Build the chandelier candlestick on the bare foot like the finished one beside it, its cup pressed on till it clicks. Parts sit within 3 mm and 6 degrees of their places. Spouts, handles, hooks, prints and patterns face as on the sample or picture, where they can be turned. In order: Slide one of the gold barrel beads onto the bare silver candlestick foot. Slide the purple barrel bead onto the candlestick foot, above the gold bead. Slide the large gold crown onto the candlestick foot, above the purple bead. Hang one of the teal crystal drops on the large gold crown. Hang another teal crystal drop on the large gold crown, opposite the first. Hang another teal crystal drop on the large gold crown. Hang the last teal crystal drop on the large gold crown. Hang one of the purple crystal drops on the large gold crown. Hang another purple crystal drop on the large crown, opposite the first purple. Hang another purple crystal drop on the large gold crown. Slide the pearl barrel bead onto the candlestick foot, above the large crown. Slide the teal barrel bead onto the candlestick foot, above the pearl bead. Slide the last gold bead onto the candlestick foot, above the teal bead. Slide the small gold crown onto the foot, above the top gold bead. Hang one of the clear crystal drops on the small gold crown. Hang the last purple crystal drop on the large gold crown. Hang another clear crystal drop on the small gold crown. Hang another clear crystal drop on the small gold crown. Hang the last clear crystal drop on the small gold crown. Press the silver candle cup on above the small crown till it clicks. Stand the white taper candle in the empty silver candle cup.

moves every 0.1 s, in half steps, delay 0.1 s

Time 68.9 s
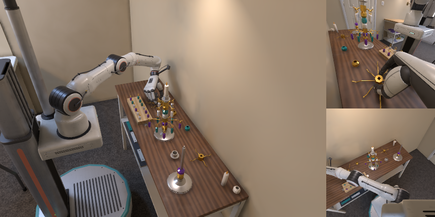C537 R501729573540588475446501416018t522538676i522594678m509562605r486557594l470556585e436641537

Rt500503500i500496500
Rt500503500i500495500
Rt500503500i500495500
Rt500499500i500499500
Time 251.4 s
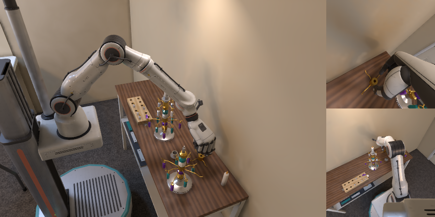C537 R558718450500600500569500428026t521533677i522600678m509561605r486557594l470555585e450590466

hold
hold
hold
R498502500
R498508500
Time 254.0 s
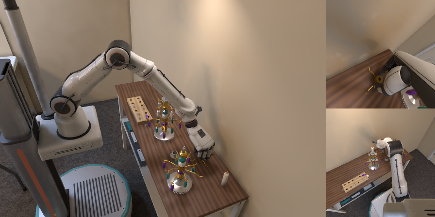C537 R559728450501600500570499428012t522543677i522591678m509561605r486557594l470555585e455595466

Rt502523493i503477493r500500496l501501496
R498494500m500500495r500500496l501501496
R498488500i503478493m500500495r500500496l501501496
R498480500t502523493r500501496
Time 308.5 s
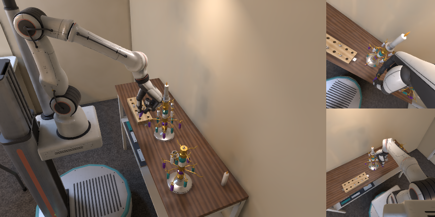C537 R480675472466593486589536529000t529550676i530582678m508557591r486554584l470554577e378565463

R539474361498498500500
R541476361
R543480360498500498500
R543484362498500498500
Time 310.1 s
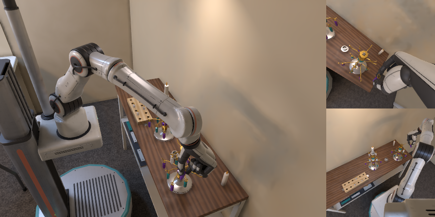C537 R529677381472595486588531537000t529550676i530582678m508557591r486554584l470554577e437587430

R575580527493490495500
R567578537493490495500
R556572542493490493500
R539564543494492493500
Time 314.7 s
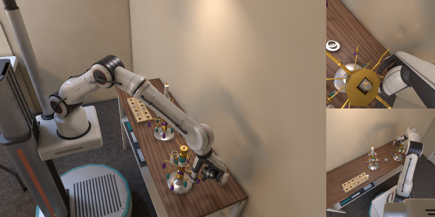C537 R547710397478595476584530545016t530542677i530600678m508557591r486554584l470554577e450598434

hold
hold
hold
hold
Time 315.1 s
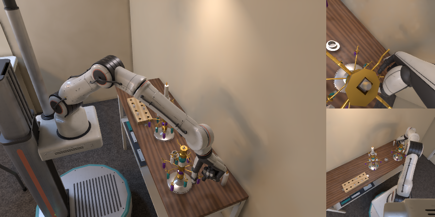C537 R547710397478595476584530545016t530542677i530600678m508557591r486554584l470554577e450598434

hold
hold
hold
hold
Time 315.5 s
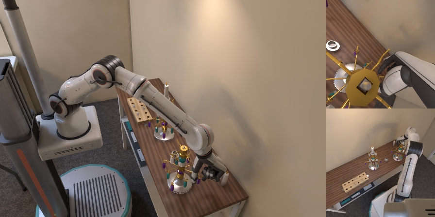C537 R547710397478595476584530545016t530542677i530600678m508557591r486554584l470554577e450598434

hold
hold
hold
hold
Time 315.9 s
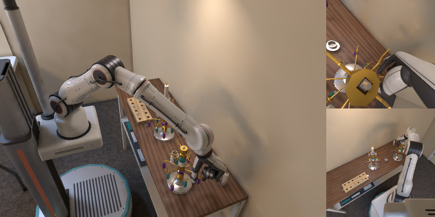C537 R547710397478595476584530545016t530542677i530600678m508557591r486554584l470554577e450598434

hold
R500496498
R501496496
R503496493
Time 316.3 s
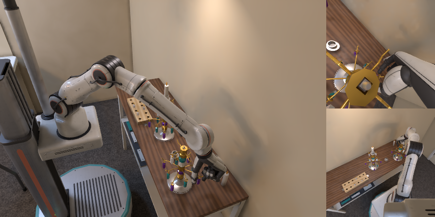C537 R548710397478595476584530545016t530542677i530600678m508557591r486554584l470554577e451598433

R504494489
R509490484
R512488481500502498500
R513478485500504500500
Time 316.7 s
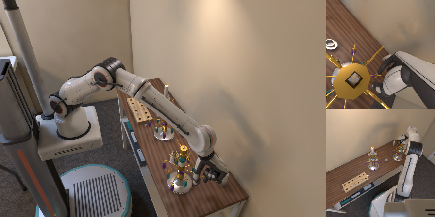C537 R549709394478595476584530545016t530542677i530600678m508557591r486554584l470554577e452600432

R513462493500506500500
R512442508500512500500
R508426521500516500500
R503410534500518500500
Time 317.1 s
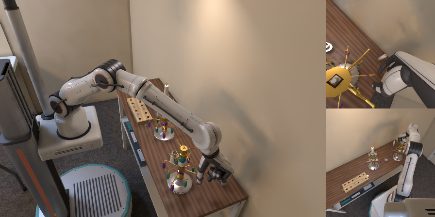C537 R552702393477595478586530541016t530542677i530600678m508557591r486554584l470554577e452600432

R495404544500522500500
R487400554500524500500
R478404562500526500500
R467410568500528500500
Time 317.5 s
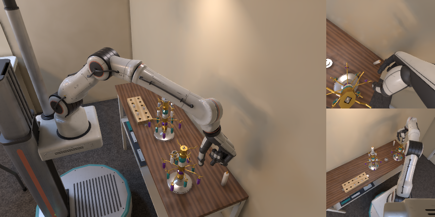C537 R552682402474595482592530526016t529542677i530600678m508557591r486554584l470554577e446590439

R458420572500526498500
R448432576500528498500
R440444578500528498500
R433458581499528496500
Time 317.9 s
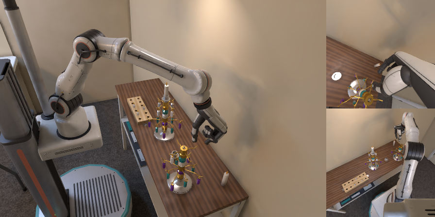C537 R543664417474596488596527506016t529542677i530600678m508557591r486554584l470554577e432577449

R427470582499528496500
R421480584497528496500
R419486584497528496500
R416494587497528495500
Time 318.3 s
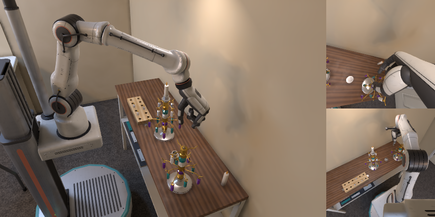C537 R529658435476597492596523485016t529542677i530600678m508557591r486554584l470554577e412568459

R415500585495526495500
R414506587495526497500
R416510587495526497500
R416514589495524497500
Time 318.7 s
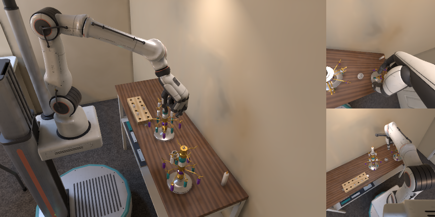C537 R511657454480598494592516464016t529542677i530600678m508557591r486554584l470554577e391565463

R417518593495522497500
R423524591496520499500
R429528592496518499500
R434534597496516499500
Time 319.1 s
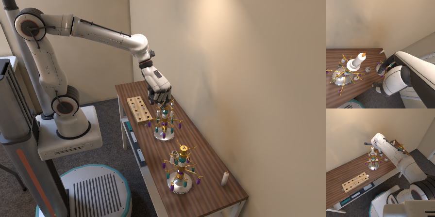C537 R493661474485599493585510448016t529542677i530600678m508557591r486554584l470554577e378565460

R441540600496514499500
R450548604494510501500
R459554607494506501500
R467560607496504501500
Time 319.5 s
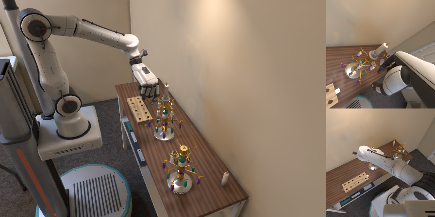C537 R481669495488599490579504439016t529542677i530600678m508557591r486554584l470554577e384565460

R473562606496504501500
R479566606496502503500
R485568605496500503500
R488568600496500501500
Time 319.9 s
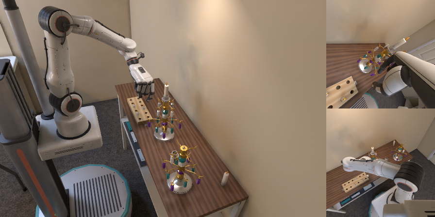C537 R475682518489598485577499436016t529542677i530600678m508557591r486554584l470554577e398566475

R489568596496500501500
R493566585496498503500
R495564573498498502500
R496564560500498502500
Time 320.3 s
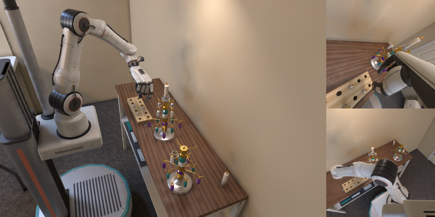C537 R473696538489597480577496436016t529542677i530600678m508557591r486554584l470554577e408573496

R497558546500498500500
R500554529
R499550515
R499544504
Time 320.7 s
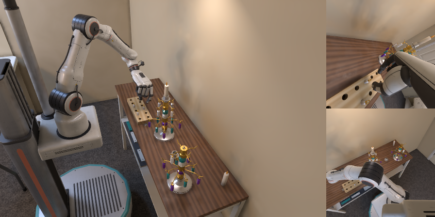C537 R472709549489597478577495437016t529542677i530600678m508557591r486554584l470554577e413582509

R500538500
R500534498
R500528498
R500522498
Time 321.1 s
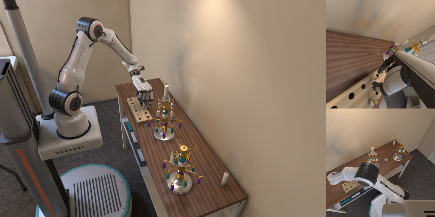C537 R472718550489597479578495437016t529542677i530600678m508557591r486554584l470554577e415585514

R500514498
R499508496
hold
R500500498
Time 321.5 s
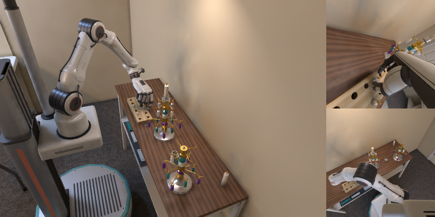C537 R472722550489597479578496437016t529542677i530600678m508557591r486554584l470554577e416587515

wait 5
R499498496
R501500496
hold
hold
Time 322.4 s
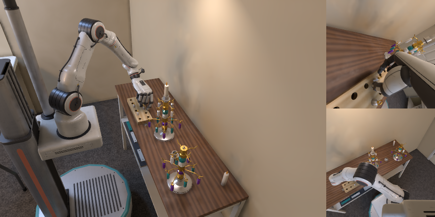C537 R473722550489597479578496437016t529542677i530600678m508557591r486554584l470554577e416587515

hold
Rt500509500i501491501
hold
Ri501491500
Ri500489499
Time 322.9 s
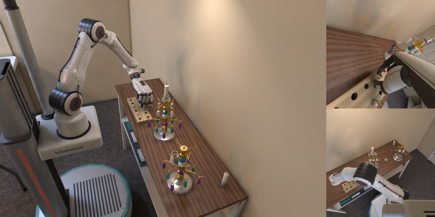C537 R473722550489597479578496437004t530549677i531593679m508557591r486554584l470554577e416587515

Ri499491499
hold
hold
Rt500501500i500498499
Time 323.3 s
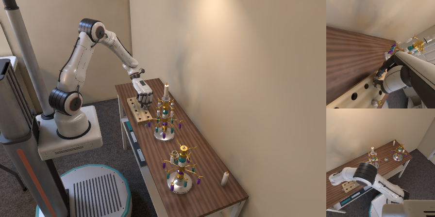C537 R473722550489597479578496437000t529550677i530584678m508557591r486554584l470554577e416587515

Rt500502500i500497499
Rt499503500i500496499
Rt499504500i500496500
Rt499505499
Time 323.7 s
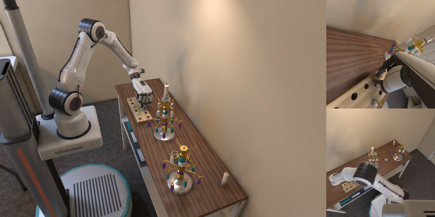C537 R473722550489597479578496437000t529550677i530582678m508557591r486554584l470554577e416587515

hold
R497496496
R497492496
R500484498
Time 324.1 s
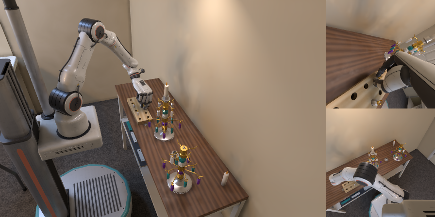C537 R472722549489597479578496437000t528551677i530583679m508557591r486554584l470554577e416587515

R500476498
R500470498
R499464496
R501458487
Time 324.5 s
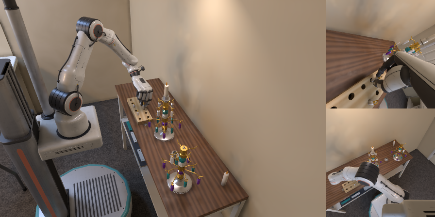C537 R473717549489597480578496437000t528551677i530583679m508557591r486554584l470554577e415585513

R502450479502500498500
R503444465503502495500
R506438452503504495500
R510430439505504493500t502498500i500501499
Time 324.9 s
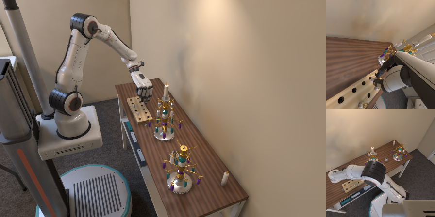C537 R473706544491598481577495436000t528553677i530581679m508557591r486554584l470554577e412579506

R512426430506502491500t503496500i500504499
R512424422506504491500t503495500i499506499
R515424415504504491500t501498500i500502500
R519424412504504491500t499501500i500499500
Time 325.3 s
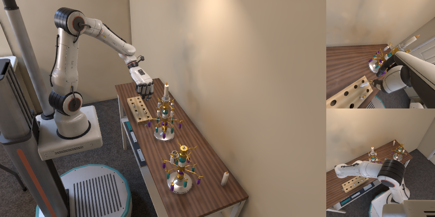C537 R477690529497599487575494434001t531549677i529585677m508557591r486554584l470554577e404570488

R522424410504504491500i500497501
R528426406504504491500t499502500
R533428403504502491500t499501500
R537436404503502493500
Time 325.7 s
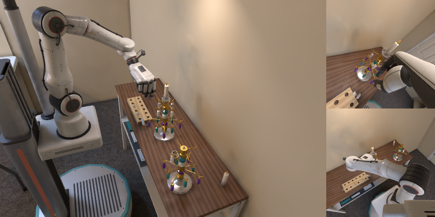C537 R482674510503600492573493432000t530550677i530583678m508557591r486554584l470554577e392565468

R544444405501502494500
R552454408501502496500
R557462409502502498500
R565474409500500500500
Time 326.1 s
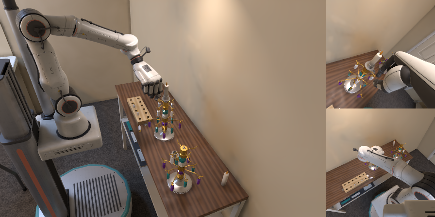C537 R492662489505600496572493431000t529551677i529583678m508557591r486554584l470554577e381565458

R567486411498500502500
R571496410498500502500
R573506407497498505500
R573514407497496505500
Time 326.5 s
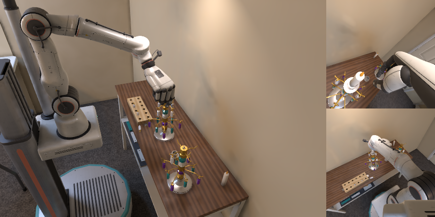C537 R507660470502600497573496432000t529551677i529583678m508557591r486554584l470554577e383565462

R575520409497498505500
R573524409497498507500
R571528410495496507500
R570530412495496505500
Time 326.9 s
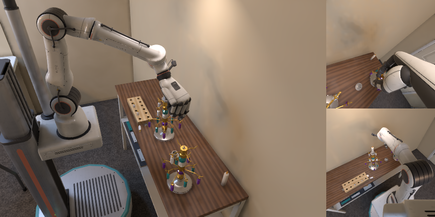C537 R522664450495600496575501434000t529551677i529583678m508557591r486554584l470554577e398565464

R565530417497498505500
R559530420497498507500
R556530423495496507500
R547528431495496505500
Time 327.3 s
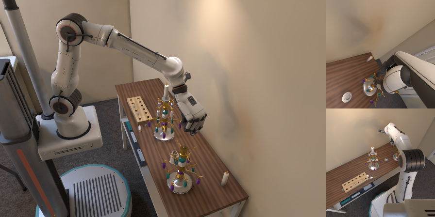C537 R535671432488599494576505436000t529551677i529583678m508557591r486554584l470554577e416569462

R540526437496496503500
R530520449498498502500
R521514461
R511508475498500500500
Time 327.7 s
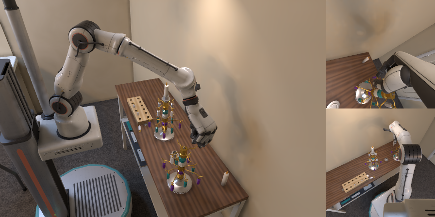C537 R543676420484598493577508437000t529551677i529583678m508557591r486554584l470554577e427574457

R503504487
hold
R500500500498500498500
hold
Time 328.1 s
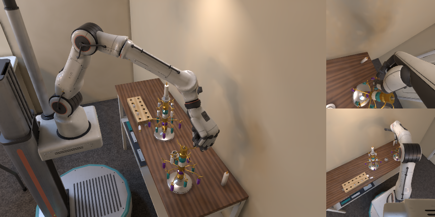C537 R544677417484598492577508437000t529551677i529583678m508557591r486554584l470554577e430576456

hold
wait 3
R496498503
hold
hold
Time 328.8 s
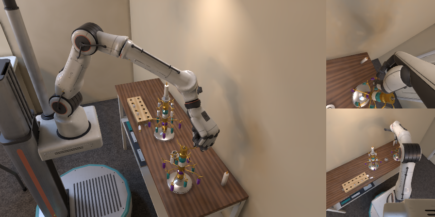C537 R544677417484598491577507437000t529551677i529583678m508557591r486554584l470554577e430575456

hold
R494500509500498500500
R488502521500496500500
R480502533500496502500
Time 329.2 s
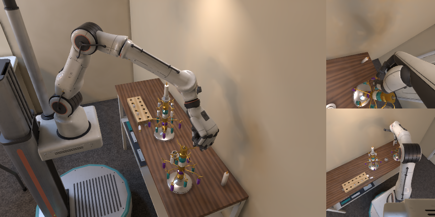C537 R544678419484598491578507438000t529551677i529583678m508557591r486554584l470554577e430575457

R472502541500496502500
R461502547498494502500
R455500550498494502500
R447498552500494502500
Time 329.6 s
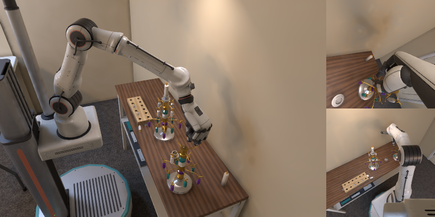C537 R537678428483598489580508441000t529551677i529583678m508557591r486554584l470554577e425573459

R445496550500496502500
R445492548500496502500
R447492542501496504500
R454492534501496504500
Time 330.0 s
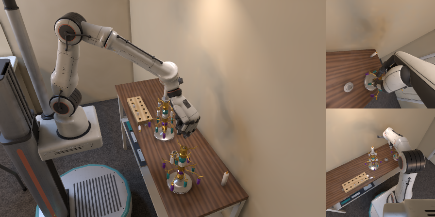C537 R526677439483598488582507444000t529551677i529583678m508557591r486554584l470554577e414569463

R463494526
R477496517
R488498509500500502500
hold
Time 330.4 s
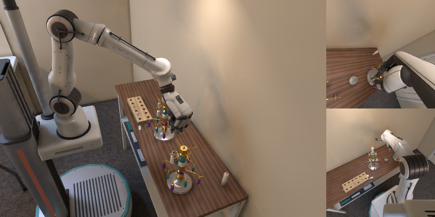C537 R519677444482598488583508445000t529551677i529583678m508557591r486554584l470554577e407567464

hold
hold
hold
hold
Rt499493502i500509502m500500501
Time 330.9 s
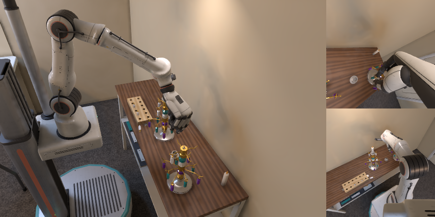C537 R519677444482598488583509445000t529551677i529583678m508557591r486554584l470554577e407567464

Rt496474504i498531504m500501505r500500501
Rt494451502i495552501m500503510r500500502l500500502
Rt493444497i493553496m501502509r500502507
Rt496458494i494535494m501504510l500501505
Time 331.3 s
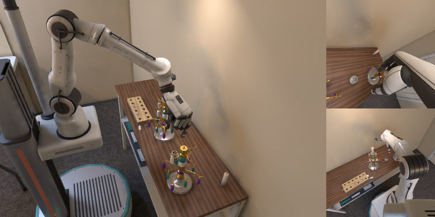C537 R519677444482598488583509445055t525515681i526624682m508559598r487553585l470554578e407567464

Rt498479495r500501504l501501505
Rr500501502
Rr500501502
Rt500504501i500497501r499502503l500501502
